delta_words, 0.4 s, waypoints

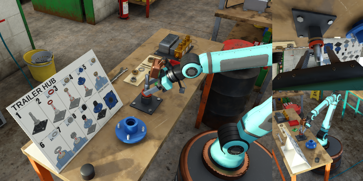R 47 689 812, -78 62 9, -11 0 -99, 56. Base. Camera 1644, 0 65 76, 100 1 0

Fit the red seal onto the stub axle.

R right 1 up 4 tipleft 4 B500500500
